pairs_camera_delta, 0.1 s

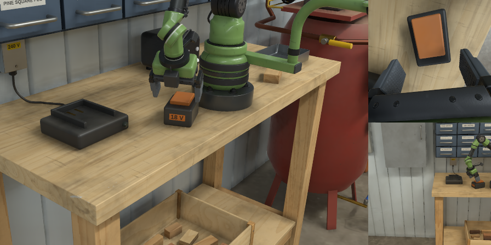R -16 -76 1119, 5 66 75, 97 13 -18, 94. Camera 1377, 3 -91 -41

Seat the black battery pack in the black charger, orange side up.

position x=+1 y=+3 z=+4 rotation rx=+0.0 ry=+0.1 rz=-0.1
